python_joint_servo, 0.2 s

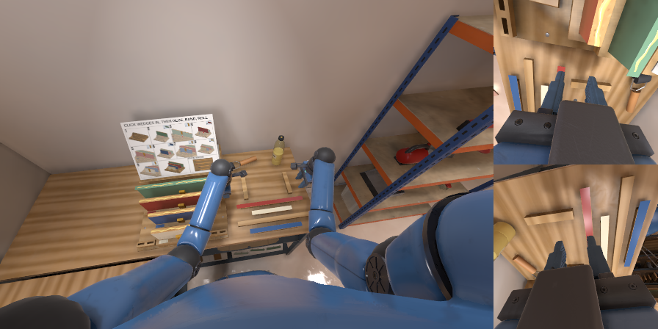R joints 21 14 89 11 -101 71, 514 -339 154, 10 16 -98, -100 0 -10, 36. L joints -25 16 86 -3 -97 115, 516 26 152, 10 1 -100, 100 1 10, 36. Torso joints 829. Base. Camera 102 -12 933, 58 -9 -81, -15 -99 0
right.servo_j([0.367, 0.246, 1.551, 0.188, -1.759, 1.233])
right.gripper.move(0.036)
left.servo_j([-0.431, 0.286, 1.496, -0.047, -1.696, 2.000])
left.gripper.move(0.036)
torso.move(0.829)
base.move(0.000, 0.000, 0.000)

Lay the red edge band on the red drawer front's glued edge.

right.servo_j([0.417, 0.269, 1.387, 0.168, -1.667, 1.161])
left.servo_j([-0.482, 0.321, 1.308, -0.029, -1.583, 2.058])
